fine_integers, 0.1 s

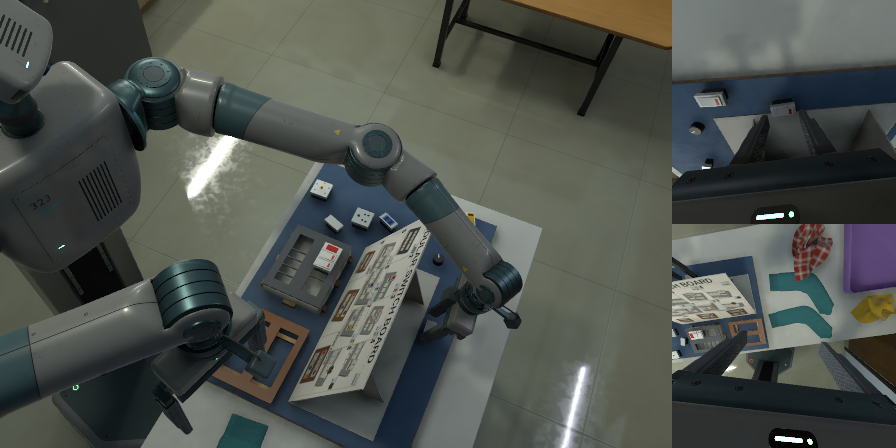R 595 -78 1279, 0 0 -100, 0 -100 0, 128. L 692 387 869, -32 -12 -94, 35 -94 0, 54. Base. Camera 892 -219 2133, -35 44 -83, 76 65 3
59450,-7777,127878,31397,-8,-34,12800,69225,38679,86889,29836,5395,-5283,5375,0,0,0

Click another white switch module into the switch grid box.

59455,-7763,127891,31390,-6,-17,12800,69278,38647,85175,29827,5445,-5272,5375,10,-6,-4
